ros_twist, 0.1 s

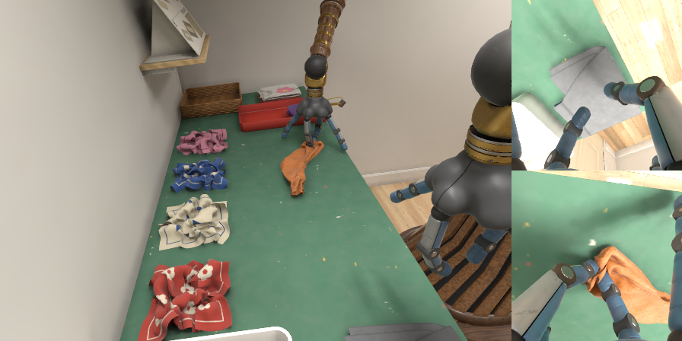R 545 -274 22, 8 10 -99, 62 78 13, 1, tips 0 -10 181, 128 0 172, 0 10 180, -128 0 171. L 502 555 238, 0 0 -100, -97 -24 0, 35, tips 0 27 179, 146 0 157, 0 -27 179, -146 0 158. Base. Camera 788 893 644, -1 -85 -52, -99 7 -10

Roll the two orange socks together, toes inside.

right_twist: {linear: {x: 0.000, y: 0.000, z: 0.000}, angular: {x: 0.00, y: 0.00, z: 0.00}}
right_gripper: {position: 0.000}
right_thumb: {thumb_x: 0.000, thumb_y: 0.000, thumb_z: 0.000}
right_index: {index_x: -0.022, index_y: 0.000, index_z: 0.010}
right_middle: {middle_x: 0.000, middle_y: 0.000, middle_z: 0.000}
right_ring: {ring_x: 0.036, ring_y: 0.000, ring_z: 0.018}
left_twist: {linear: {x: 0.000, y: 0.000, z: 0.000}, angular: {x: 0.00, y: 0.00, z: 0.00}}
left_gripper: {position: 0.035}
left_thumb: {thumb_x: 0.000, thumb_y: 0.000, thumb_z: 0.000}
left_index: {index_x: 0.000, index_y: 0.000, index_z: 0.000}
left_middle: {middle_x: 0.000, middle_y: 0.000, middle_z: 0.000}
left_ring: {ring_x: 0.000, ring_y: 0.000, ring_z: 0.000}
cmd_vel: {linear: {x: 0.000, y: 0.000}, angular: {z: 0.00}}
